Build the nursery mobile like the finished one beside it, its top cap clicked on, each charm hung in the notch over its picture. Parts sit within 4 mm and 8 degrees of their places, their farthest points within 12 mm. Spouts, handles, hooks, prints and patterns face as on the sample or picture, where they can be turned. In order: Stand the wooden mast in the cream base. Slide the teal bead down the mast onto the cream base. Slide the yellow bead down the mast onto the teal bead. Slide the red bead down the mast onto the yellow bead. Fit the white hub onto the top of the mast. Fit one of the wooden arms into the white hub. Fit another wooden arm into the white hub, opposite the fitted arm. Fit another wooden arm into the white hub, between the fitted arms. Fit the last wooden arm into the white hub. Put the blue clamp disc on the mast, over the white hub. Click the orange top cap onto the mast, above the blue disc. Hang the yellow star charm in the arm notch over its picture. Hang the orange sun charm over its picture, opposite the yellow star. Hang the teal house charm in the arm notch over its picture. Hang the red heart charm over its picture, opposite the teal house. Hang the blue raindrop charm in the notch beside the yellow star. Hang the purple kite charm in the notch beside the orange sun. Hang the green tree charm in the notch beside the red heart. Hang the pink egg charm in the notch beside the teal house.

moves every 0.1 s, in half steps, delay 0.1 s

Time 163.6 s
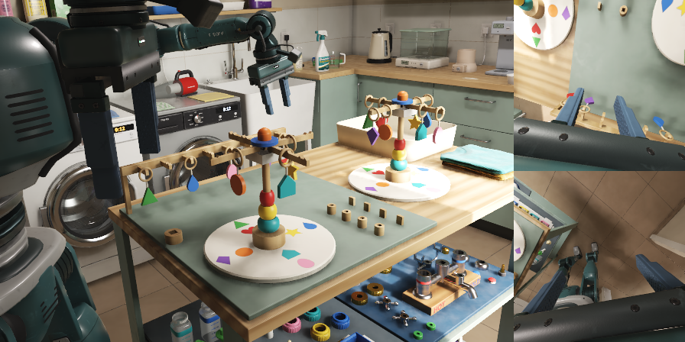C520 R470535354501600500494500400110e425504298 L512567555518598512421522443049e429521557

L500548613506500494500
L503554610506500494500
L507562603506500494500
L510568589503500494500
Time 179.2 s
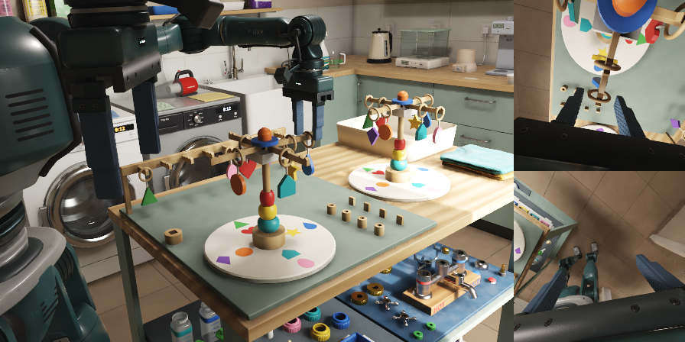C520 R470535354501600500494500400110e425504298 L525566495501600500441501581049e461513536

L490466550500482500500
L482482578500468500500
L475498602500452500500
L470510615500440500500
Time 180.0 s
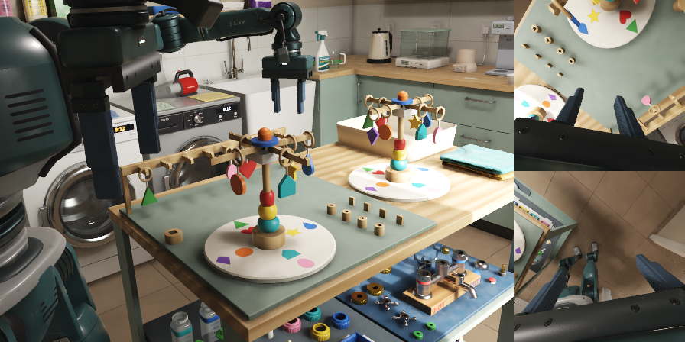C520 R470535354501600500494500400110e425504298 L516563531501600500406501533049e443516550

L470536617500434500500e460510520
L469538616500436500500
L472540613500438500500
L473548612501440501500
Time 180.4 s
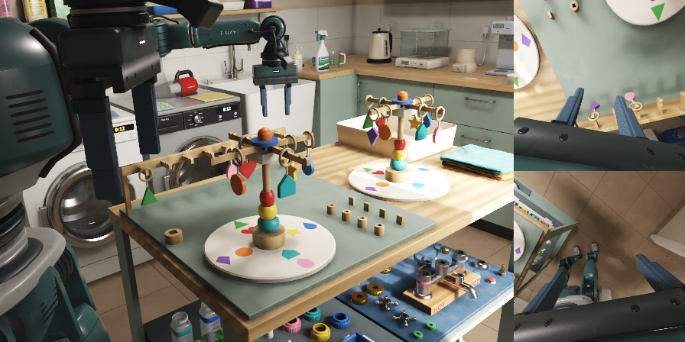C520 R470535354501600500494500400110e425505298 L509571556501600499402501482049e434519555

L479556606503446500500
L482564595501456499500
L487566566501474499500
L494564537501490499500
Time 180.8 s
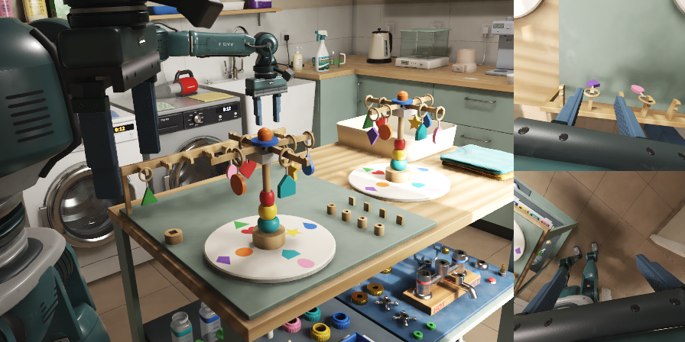C520 R470535354501600500494500400110e425505298 L504585581501600499418500442049e434523555

L500554514
L500544503500500500500
L500538500
L500534500
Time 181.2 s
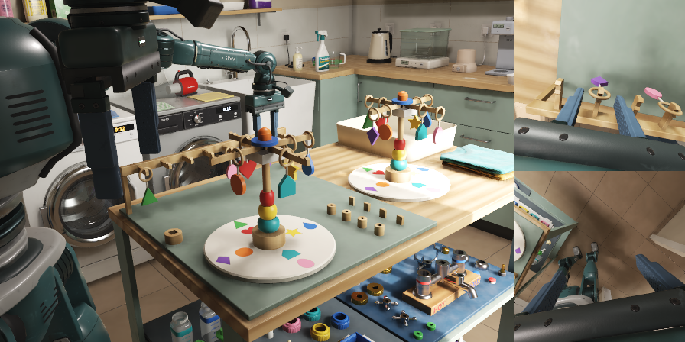C520 R470535354501600500494500400110e425505298 L503595584501600500420500440049e436526554

L501520499
hold
L500500500
hold
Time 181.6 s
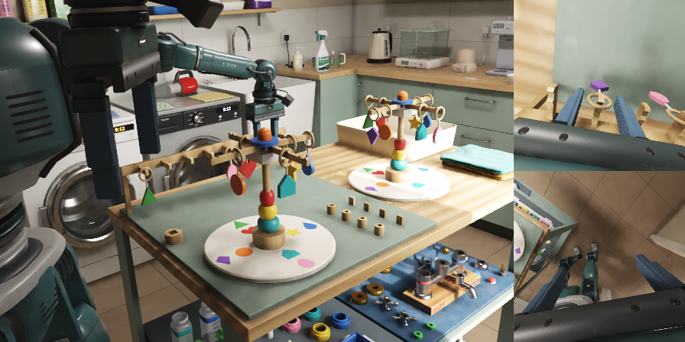C520 R470535354501600500494500400110e425505298 L503600584501600500420500441049e437527554

L500500500500500500484
hold
hold
hold
hold
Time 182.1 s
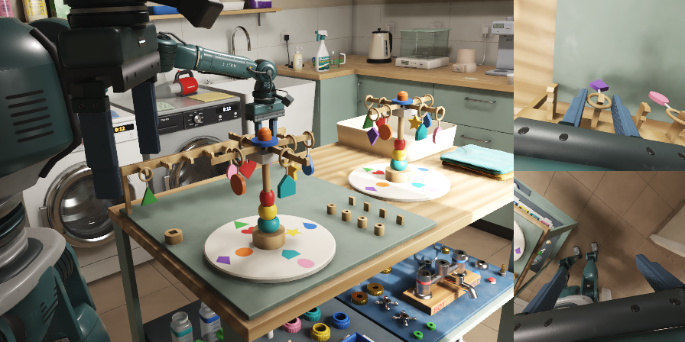C520 R470535354501600500494500400110e425505298 L503600584501600500420500441038e437527554

L500500500500500500493
L500500500500500500504
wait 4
L500494500
L504488496
L513488482
L523494466
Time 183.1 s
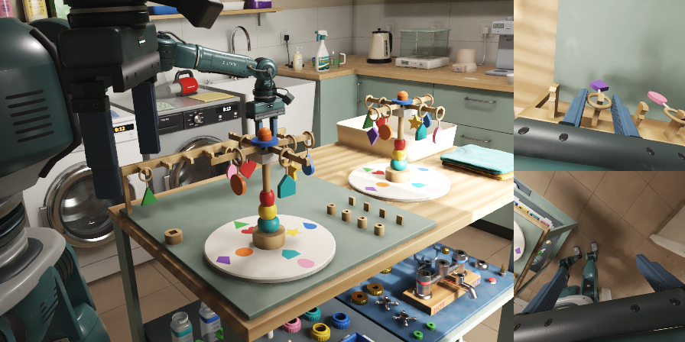C520 R470535354501600500494500400110e425505298 L505598583501600500420501440038e437527554

L521492459
L508484460500498500500
L480466455500494500500
L455450446500488500500
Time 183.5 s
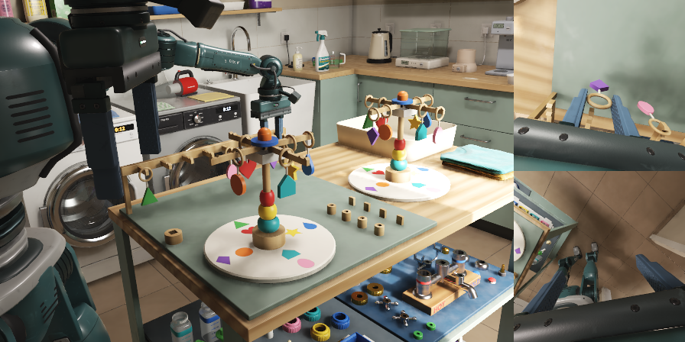C520 R470535354501600500494500400110e425505298 L506594573501600500421501439038e434525555

L438438435500482500500
L431432425499476501500
L433430417499472501500
L439432408499470501500
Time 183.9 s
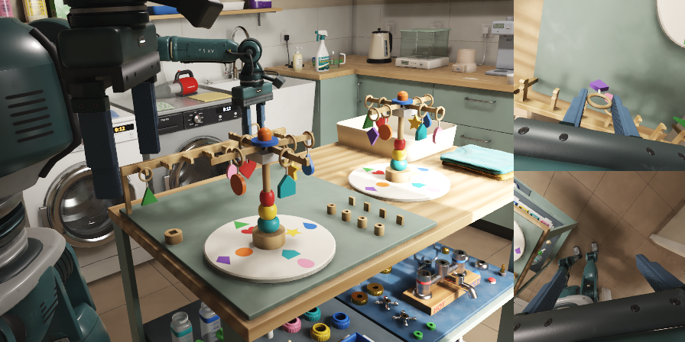C520 R470535354501600500494500400110e425505298 L492580558502600501432502427038e416525560

L445436402499468501500
L450442397499466501500
L456446391497464503500
L462450388497464503500
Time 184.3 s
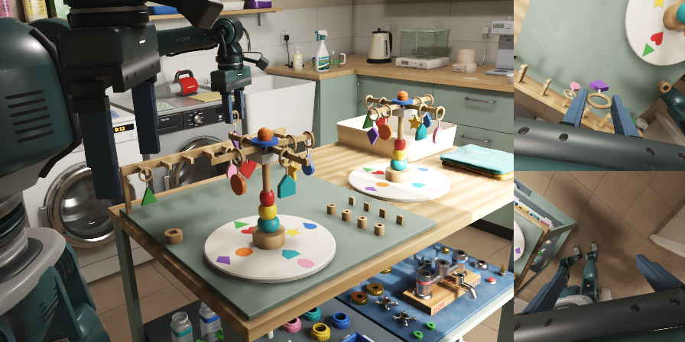C520 R470535354501600500494500400110e425505298 L482568538502600501450502414038e410525560

L467454383499464501500
L473460380499464501500
L477466376499462501500e565470486
L482472374499462501500e579460480
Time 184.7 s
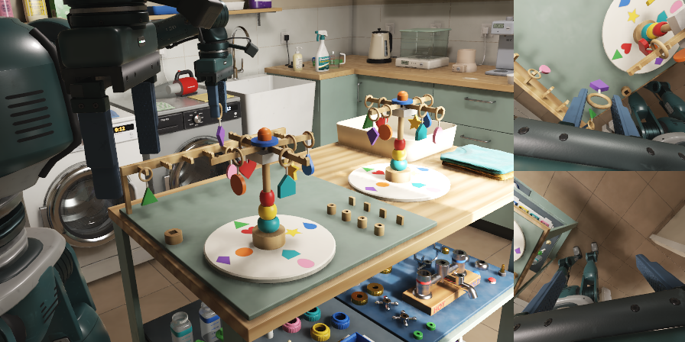C520 R470535354501600500494500400110e425504298 L475558510501600501479501402038e420521559

L483478373499460501500e589450470
L484484371499458501500
L487492371499458501500
L489502370499456501500
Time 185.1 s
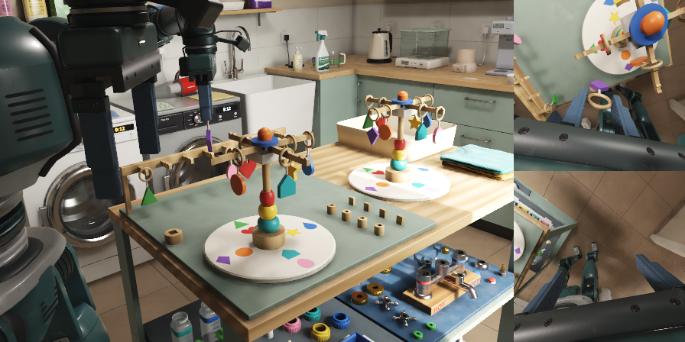C520 R470535354501600500494500400110e425504298 L471554483501600502509501400038e441510550

L489514370497454500500
L487526374497452500500e595460408
L486540395497452500500
L486550421499456501500
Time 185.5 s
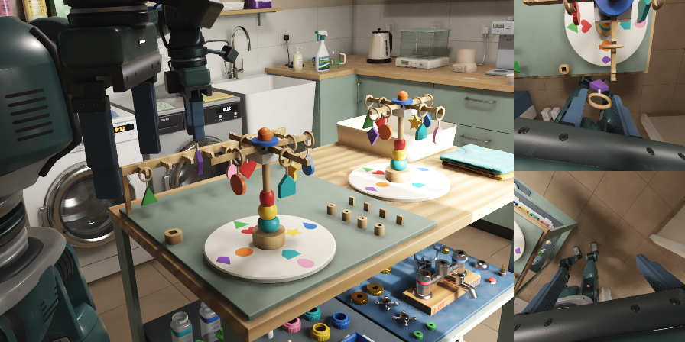C520 R470535354501600500494500400110e425504298 L469558460501600501539501408038e458503536

L493554459497466503500
L503548492497478500500
L516534516499488499500
L523520525500496500500
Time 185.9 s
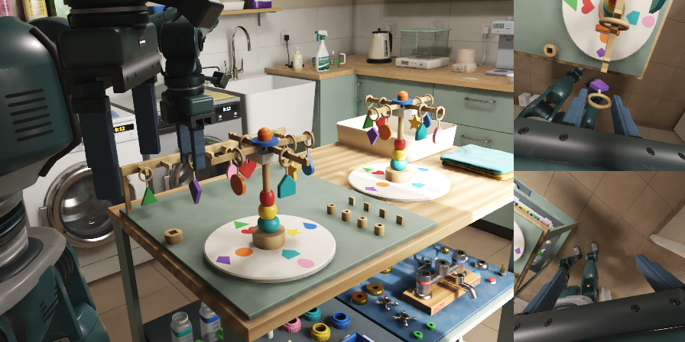C520 R470535354501600500494500400110e425504298 L469570454501600500559500419038e466505528

L517508517
hold
hold
hold
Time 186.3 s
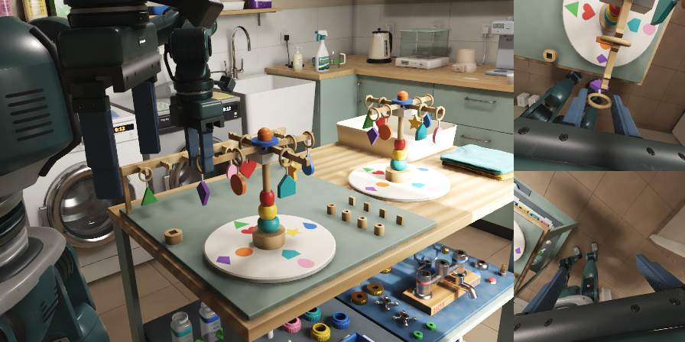C520 R470535354501600500494500400110e425504298 L471571456501600500559500419038e465507530

L508502506
L518502513
L528502520
L533500524
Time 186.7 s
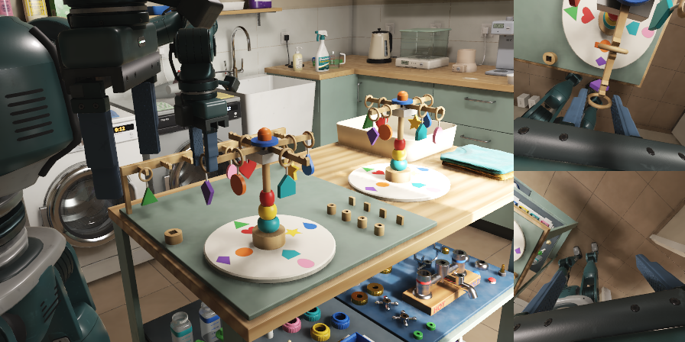C520 R470535354501600500494500400110e425504298 L474571457501600500559500419038e464507531

L523506517
L508510506
L500508500
L499502499
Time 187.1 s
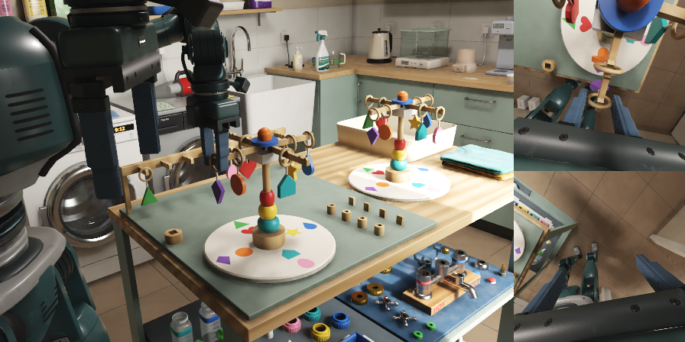C520 R470535354501600500494500400110e425504298 L478572460501600500559500419038e462509533

hold
hold
L500500500500500500511
hold
hold
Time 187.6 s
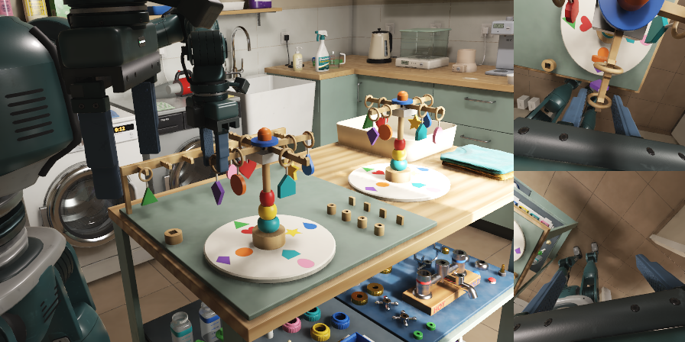C520 R470535354501600500494500400110e425504298 L478572460501600500559500419048e462509533

hold
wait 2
L500476500
L500454500
L500446506e486472506
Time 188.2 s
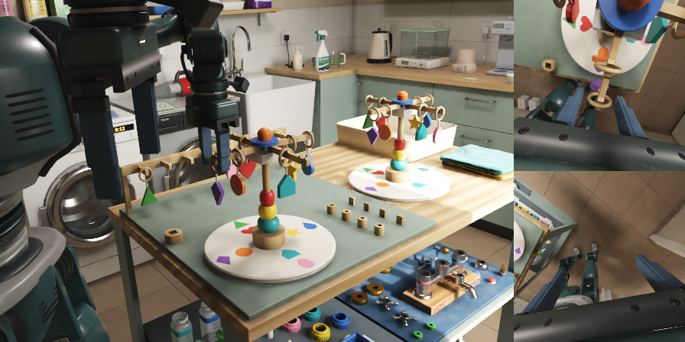C520 R470535354501600500494500400110e425504298 L478569460501600500559500419049e462507533

L500450517500504500500
L499464541497516500500
L494484568494530497500
L486504593493546496500
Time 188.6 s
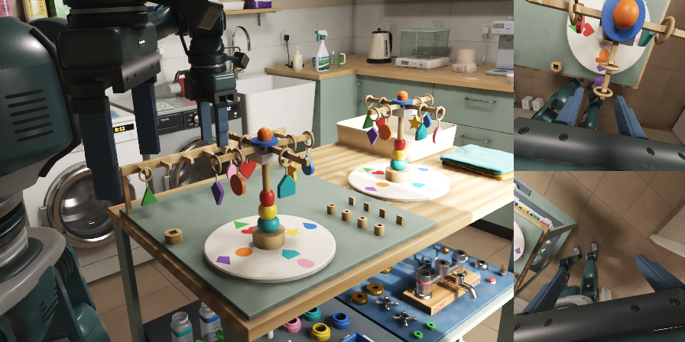C520 R470535354501600500494500400110e425504298 L477560465501600500555499416049e457505537

L477518607490560496500
L466526610489568497500
L455530608487572499500
L445534603486572500500
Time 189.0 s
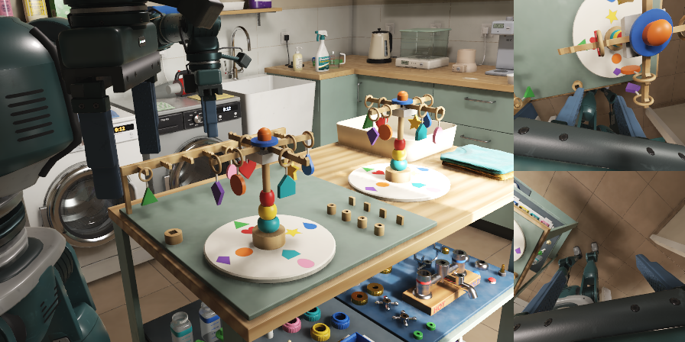C520 R470535354501600500494500400110e425504298 L473563487502600491516491402049e433516555

L435536599487572501500
L427538593489570503500e367550503
L419540586490568504500
L414544578492564506500
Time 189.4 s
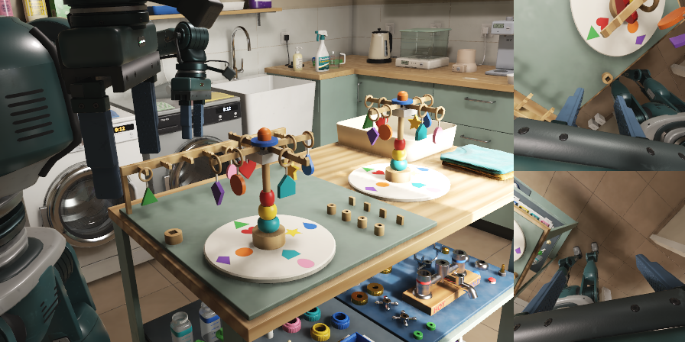C520 R470535354501600500494500400110e425504298 L459571508494598482464481409049e401528560

L407548571493558507500
L405554561493550507500e398498469
L408560550494542506500e412474466
L428560533499526504500e434468473
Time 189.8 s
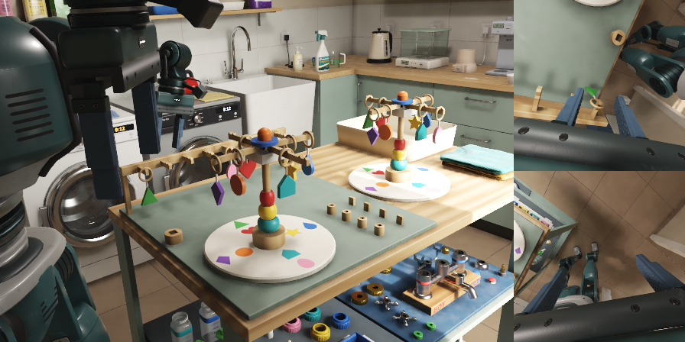C520 R470535354501600500494500400110e425505298 L439582524482596481430474433049e377533555

L451554516501512501500e459484479
L473546504501506501500
L487540496
L492538494500500500500
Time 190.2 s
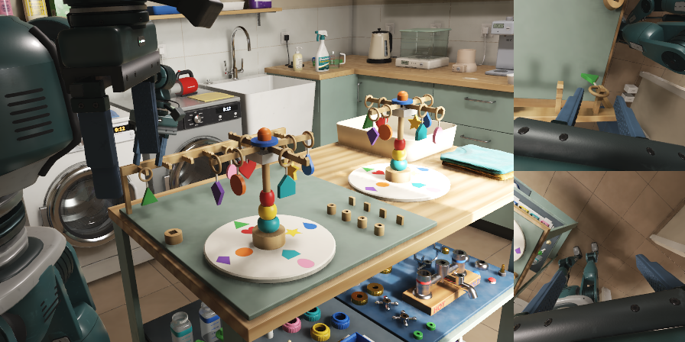C520 R470535354501600500494500400110e425504298 L427595528477596483423472443049e367528550

L493532493
L496518496
L499506499
hold
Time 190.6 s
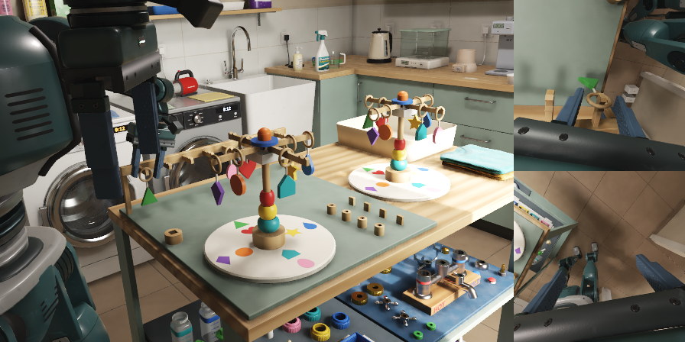C520 R470535354501600500494500400110e424504298 L426600527478596483423472443049e367528550

hold
L500500500500500500484
hold
hold
hold
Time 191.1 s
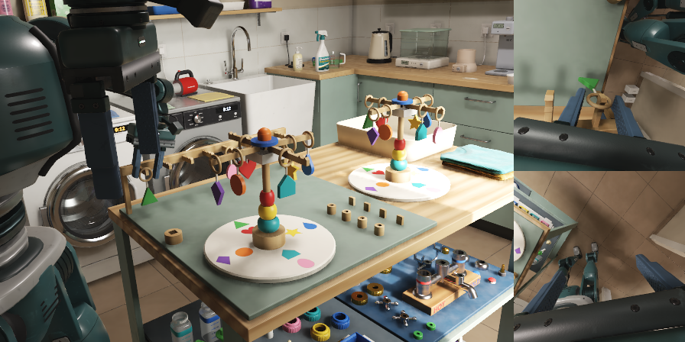C520 R470535354501600500494500400110e424504298 L426600527478596483423472443037e367528550

hold
hold
L500500500500500500494
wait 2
L501492499
L504488496
L513490484e513508507
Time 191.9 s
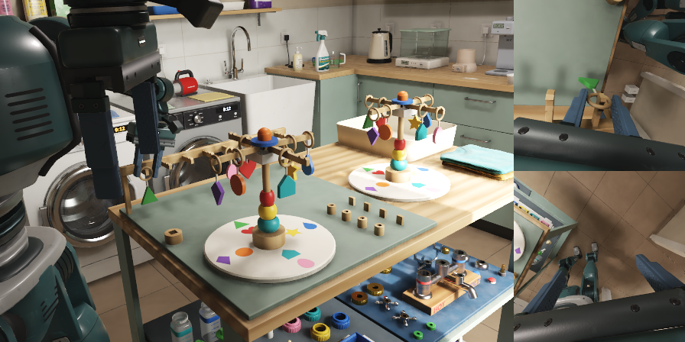C520 R470535354501600500494500400110e424504298 L426599526478596483423472443037e367528550

L524494470e530512516
L537492460
L548486458
L568470466
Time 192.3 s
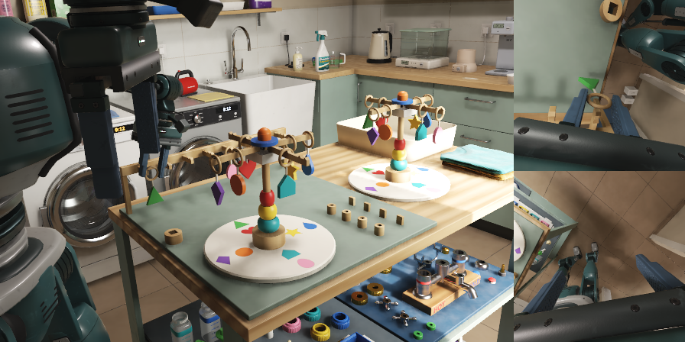C520 R470535354501600500494500400110e425504298 L434597519477596483423472443037e378529555

L586452476
L595442484
L598438490
L599436491500502500500
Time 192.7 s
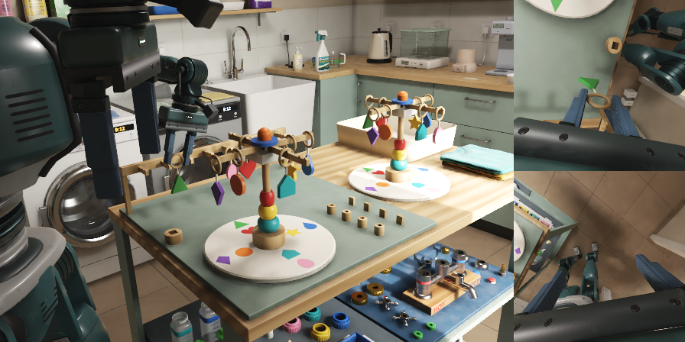C520 R470535354501600500494500400110e425504298 L453585515477596483423472443037e400527560

L599438489
L593444480
L583454473
L562470472
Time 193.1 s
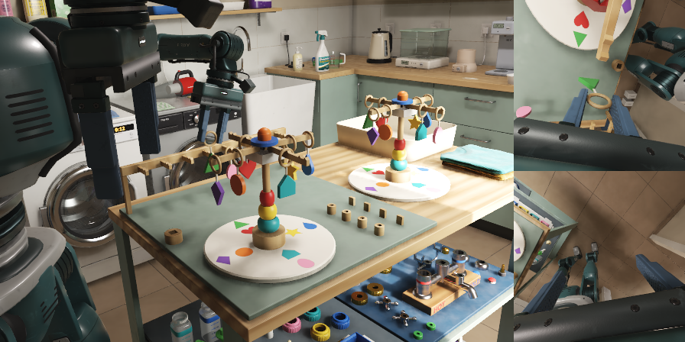C520 R470535354501600500494500400110e425504298 L472573512477596483422471444037e417524560

L540486472e548482486
L518496482e523484492
L506500494e504492499
Le499504501
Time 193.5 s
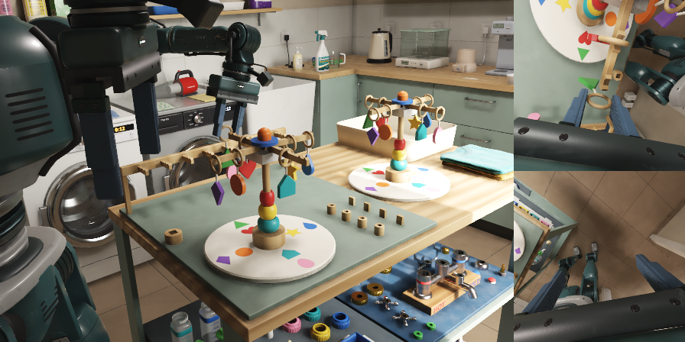C520 R470535354501600500494500400110e425504298 L479570507477596484422472444037e429520557

hold
hold
L504502493
L511502483
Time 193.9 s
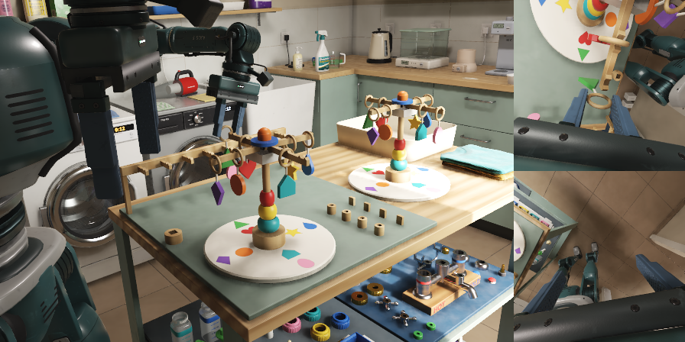C520 R470535354501600500494500400110e425504298 L479570507477596483422472444037e429520557

L520502472
L524502467
L516506479
L504510493
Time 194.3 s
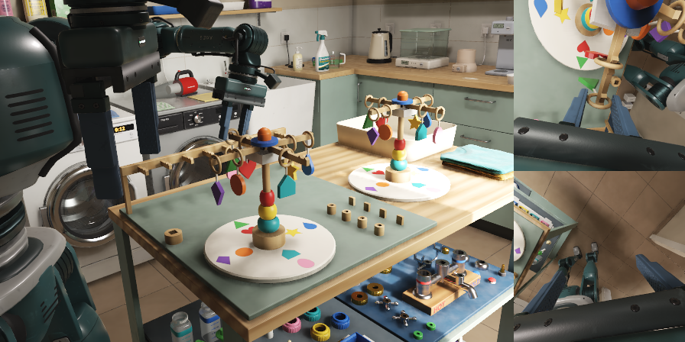C520 R470535354501600500494500400110e425504298 L484571501477596484422472444037e435519554

hold
hold
L500500500
hold
L500500500500500500511
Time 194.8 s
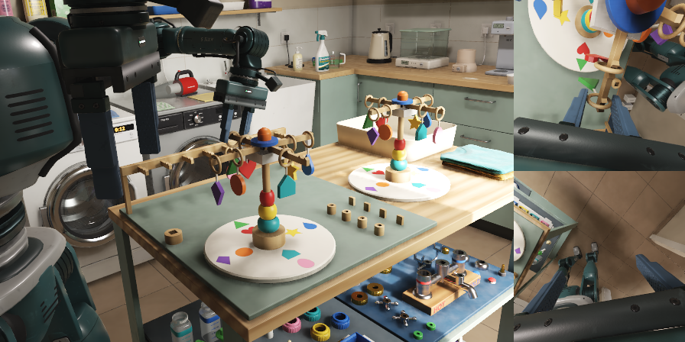C520 R470535354501600500494500400110e425504298 L483572501477596483422472444037e435519554

hold
hold
hold
hold
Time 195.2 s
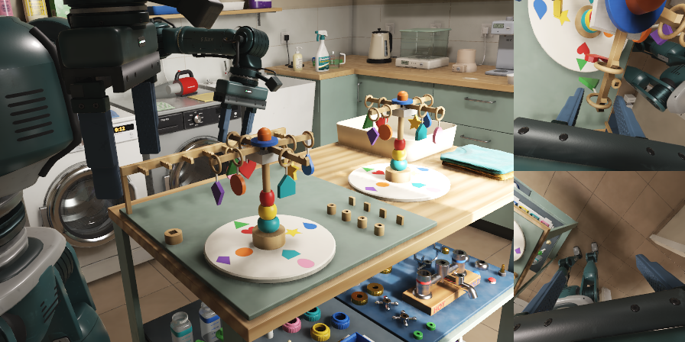C520 R470535354501600500494500400110e425504298 L483572501477596483422472444048e435519554

hold
hold
hold
L506478503
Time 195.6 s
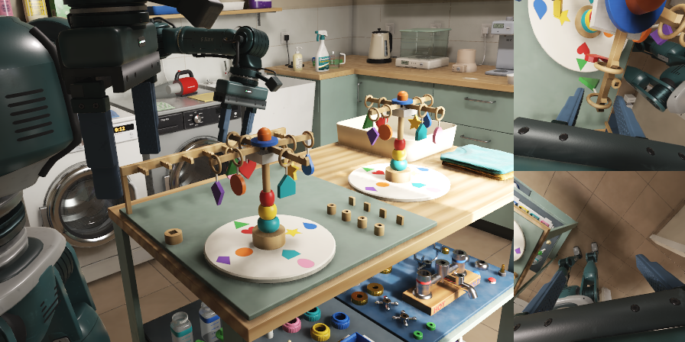C520 R470535354501600500494500400110e425504298 L483572501477596483422472444048e435519554

L511456508
L513450516500496500500
L511456523500490500500
L507472533501472499500
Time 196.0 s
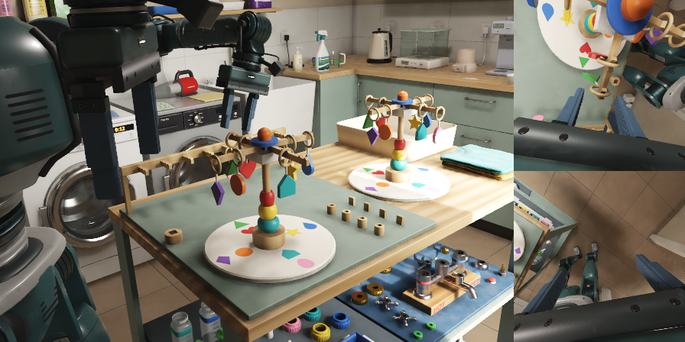C520 R470535354501600500494500400110e425504298 L486563504478596482424472441048e435518554

L501488541503454497500
L499500549504436496500
L497506554507422496500
L499512555508416497500
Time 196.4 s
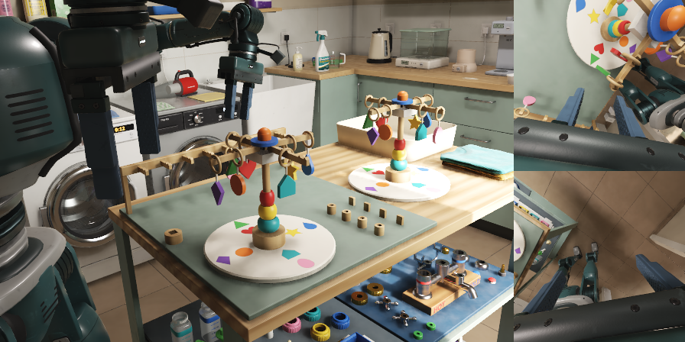C520 R470535354501600500494500400110e425504298 L486562514490597478458476413048e424521558

L497516554508416497500
L494518554507416499500
L494518554508414500500
L494520554508414503500
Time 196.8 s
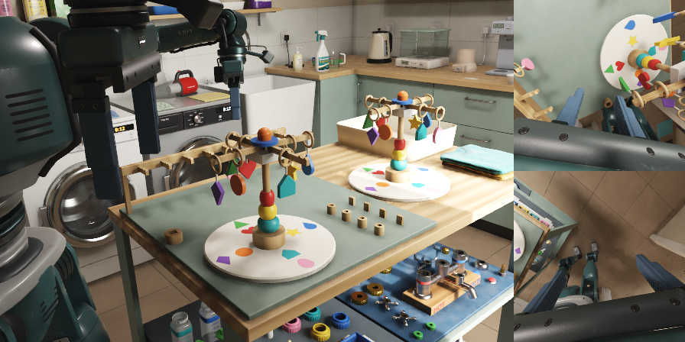C520 R470535354501600500494500400110e425504298 L485565526505598482519481404048e412524560

L494522554507416504500e465514501
L493522555507416504500e470516499
L492522557507414504500e473512499
L490522555506414506500e479506499
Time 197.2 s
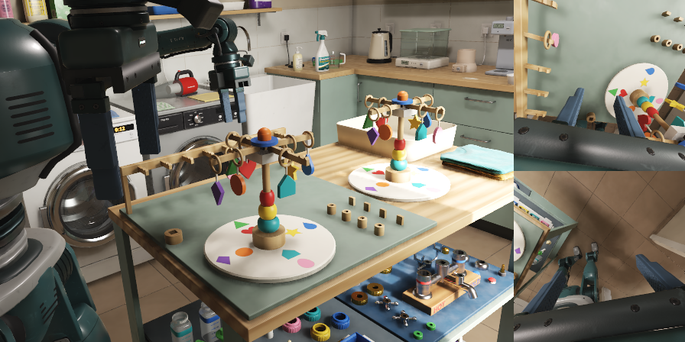C520 R470535354501600500494500400110e425505298 L483570538511599491574486434048e405527560

L489524554504416507500e484506499
L489528554503416508500e489504500
L489528554503414508500e496506499
L487532555503414508500e497502500
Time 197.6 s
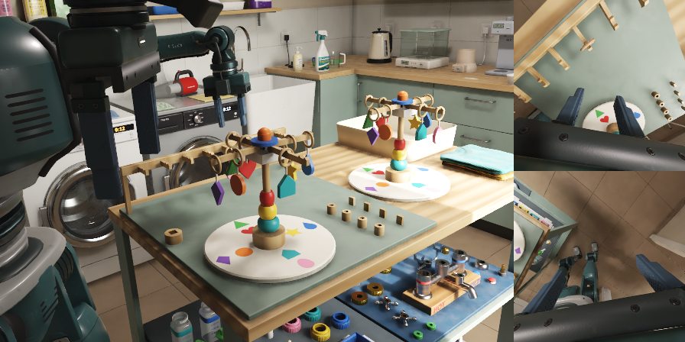C520 R470535354501600500494500400110e425504298 L481576550507600499599493492048e403528560

L487534555500416508500e497500500
L489540554499424507500
L489544548497434506500
L490550538499454504500
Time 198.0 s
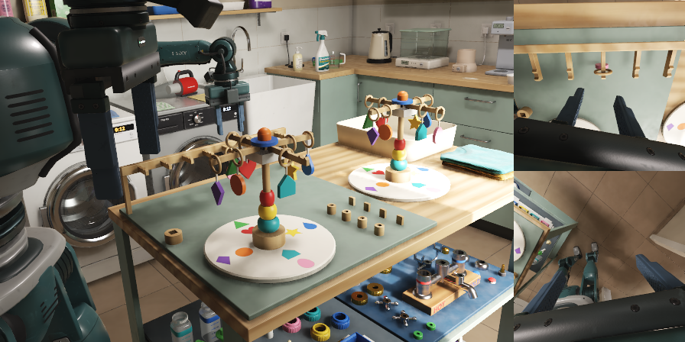C520 R470535354501600500494500400110e425505298 L478585562502600500588498548048e402528560

L493554527500474503500
L499548513500488500500
L500542503
L500538500
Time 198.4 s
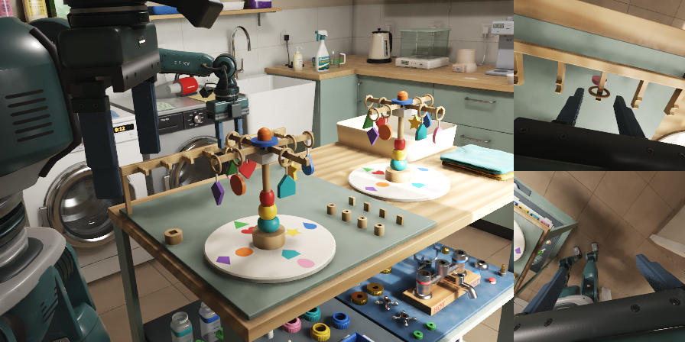C520 R470535354501600500494500400110e425505298 L478594565501600500581500559048e403528560

L500534500
L500520500
hold
hold
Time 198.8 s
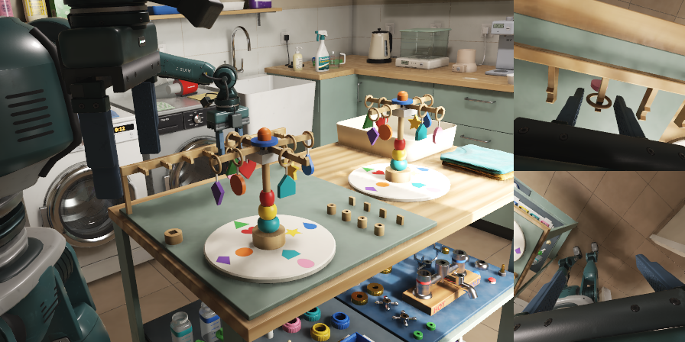C520 R470535354501600500494500400110e425505298 L478600565501600500581500559048e404527560

L500500500500500500485
hold
L500500500
hold
hold
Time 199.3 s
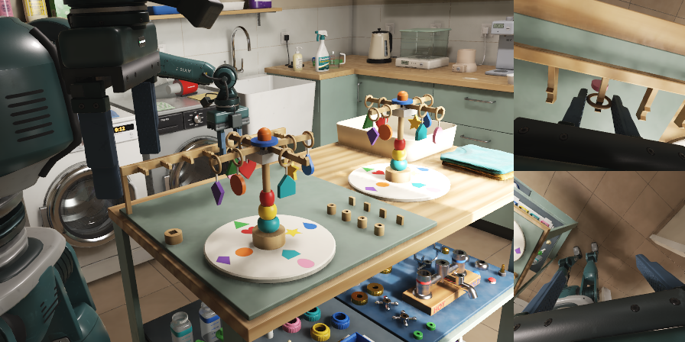C520 R470535354501600500494500400110e425505298 L478600565501600500581500559038e405527560

L500500500500500500493
L500500500500500500504
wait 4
L501494499
L504488496
L513488482
L525494466
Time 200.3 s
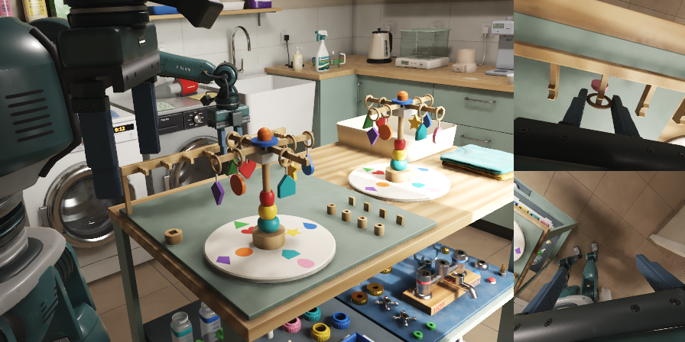C520 R470535354501600500494500400110e425505298 L478598565501600500581499559038e405527560

L540494449
L552490439500502500500
L568482429500508500500
L582472424500514500500
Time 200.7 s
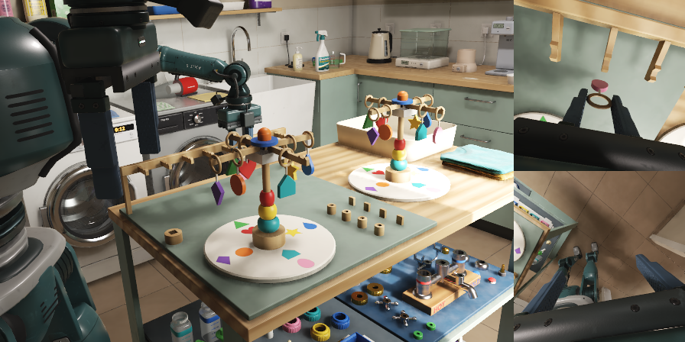C520 R470535354501600500494500400110e425505298 L488596553500600500582499558038e413526560

Re499500499 L589464422500526500500e593476477
L590460424499538499500e596468469
L590456426499550499500e595472462
L589456425500560500500
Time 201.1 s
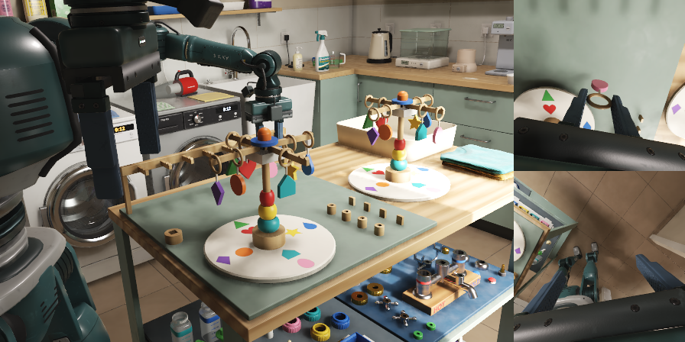C520 R470535354501600500494500400110e425504298 L507588536500600500593500537038e433521555

L585456421501568499500
L581458417500574497500
L575460414499580499500
L569462411500584500500
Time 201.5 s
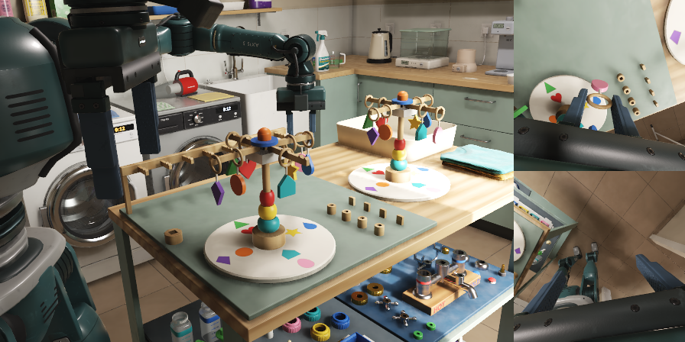C520 R470535354501600500494500400110e425504298 L526579518501600500599499485038e452517544

L559466409500586500500
L549472408500586500500
L541476408500586497500
L534480407500586497500
